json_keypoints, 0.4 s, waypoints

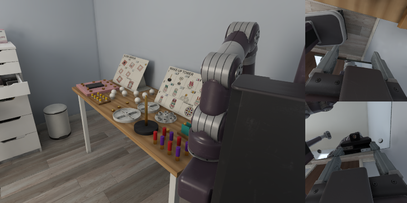R 329 -83 121, 2 8 -100, 96 -27 0, 80. L 392 136 124, -2 -8 -100, 96 -27 0, 80. Base. Camera -481 56 600, 77 50 -40, 55 -84 1
{"right": {"points": [326.6, -91.7, 240.8, 280.5, -69.2, 121.3, 376.9, -96.0, 121.0]}, "left": {"points": [394.4, 145.8, 243.7, 440.3, 122.9, 124.2, 343.8, 149.7, 124.0]}, "base": [0.0, 0.0, 0.000]}

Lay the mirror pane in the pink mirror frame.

{"right": {"points": [329.8, -87.5, 242.8, 285.3, -62.3, 123.3, 381.5, -89.8, 123.6]}, "left": {"points": [392.1, 142.2, 243.2, 436.9, 116.7, 123.9, 340.6, 143.6, 123.8]}, "base": [-11.1, 0.8, 0.001]}
